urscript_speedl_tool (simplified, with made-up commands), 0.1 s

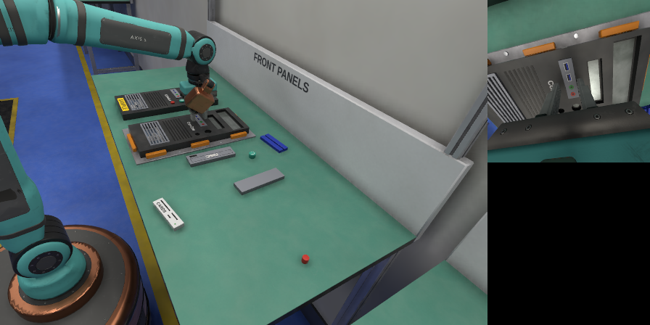R -116 472 864, 0 100 0, 87 0 50, 33. Camera 525, 5 61 79, 100 -8 0

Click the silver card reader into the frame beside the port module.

speedl(in_tool([-0.170, -0.116, -0.058, 0.00, 0.00, -0.03]), a=5)
rq_move(149)
